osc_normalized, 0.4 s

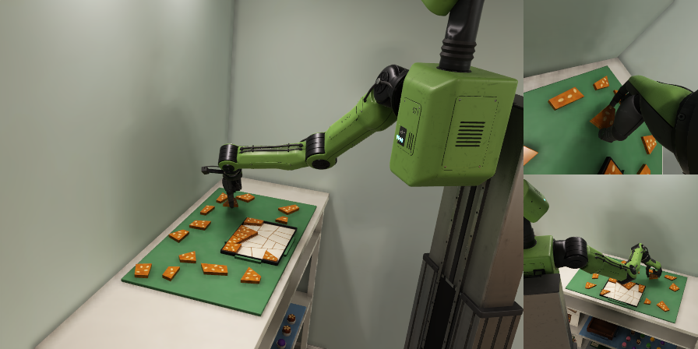R 390 -621 912, -15 -1 -99, -16 -99 4, 34, tips 15 12 124, 15 78 125, 6 44 69, -10 40 62. Base. Camera 664 936 1618, -22 -91 -36, -98 21 7

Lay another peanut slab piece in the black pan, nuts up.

[0.000, -0.002, 0.015, 0.000, 0.000, 0.000, 0.61, 0.000, 0.000, 0.000, 0.000, 0.000, 0.000, 0.000, 0.000, 0.000, 0.000, 0.006, -0.011, 0.000, 0.000, 0.000]
